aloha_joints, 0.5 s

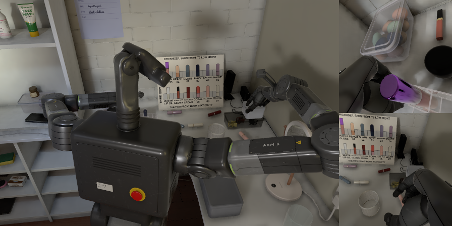R joints 33 116 -18 116 134 -44 17, 417 -348 283, 0 50 -87, 100 0 0, 20, tips 15 22 124, 15 71 125, 6 44 74, -10 40 66, -21 39 60. L joints 80 48 -83 110 42 -105 114, 505 273 29, -1 1 -100, -56 -83 0, 8, tips 15 -30 124, 15 -63 125, 6 -44 73, -10 -40 65, -21 -39 58. Torso joints 188. Base. Camera -492 -270 862, 79 21 -58, 26 -97 -1
[1.393, 0.834, -1.456, 1.926, 0.739, -1.827, 1.996, 0.08, 0.015, -0.030, 0.124, 0.015, -0.063, 0.125, 0.006, -0.044, 0.073, -0.010, -0.040, 0.065, -0.021, -0.039, 0.058, 0.570, 2.028, -0.313, 2.017, 2.339, -0.762, 0.294, 0.21, 0.015, 0.022, 0.124, 0.015, 0.071, 0.125, 0.006, 0.044, 0.074, -0.010, 0.040, 0.066, -0.021, 0.039, 0.060, 0.188, 0.000, 0.000, 0.000]

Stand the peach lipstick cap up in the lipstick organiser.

[1.586, 0.791, -1.586, 1.879, 0.961, -2.008, 1.884, 0.06, 0.015, -0.032, 0.124, 0.015, -0.062, 0.125, 0.006, -0.044, 0.072, -0.010, -0.040, 0.064, -0.021, -0.039, 0.058, 0.567, 2.027, -0.314, 2.018, 2.336, -0.759, 0.294, 0.21, 0.015, 0.022, 0.125, 0.015, 0.071, 0.125, 0.006, 0.044, 0.074, -0.010, 0.040, 0.066, -0.021, 0.039, 0.060, 0.189, 0.000, 0.000, 0.000]
